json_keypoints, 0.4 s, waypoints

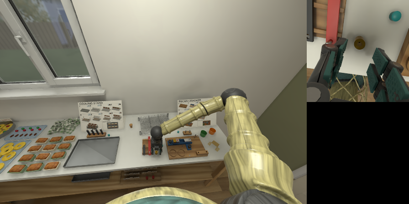R 526 -175 71, 0 0 -100, -33 -94 0, 46. Base. Camera 133 -27 865, 77 -24 -60, -30 -95 0
{"arm": {"points": [526.4, -174.6, 191.1, 537.0, -144.0, 70.9, 515.0, -206.2, 71.2]}, "base": [0.0, 0.0, 0.000]}

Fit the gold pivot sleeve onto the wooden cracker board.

{"arm": {"points": [530.1, -175.8, 183.1, 538.7, -151.3, 62.9, 520.9, -201.2, 63.2]}, "base": [0.1, 0.0, 0.001]}
